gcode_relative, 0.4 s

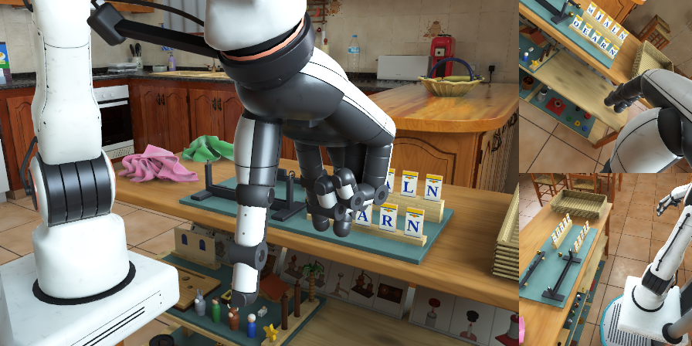R -9 -460 235, 0 0 -100, 100 0 0, 136, tips 21 -16 175, 33 148 177, 9 149 178, -14 56 98, -31 55 88. Camera -351 -650 425, 79 54 -29, 56 -83 -1

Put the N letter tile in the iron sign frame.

G91 G1 X57.4 Y1.1 Z-7.0 A0.0 B0.0 C0.0 S108.2
M100 (thumb) 0.3 18.6 1.1
M100 (index) 0.6 -20.3 1.3
M100 (middle) -0.1 -18.0 0.0
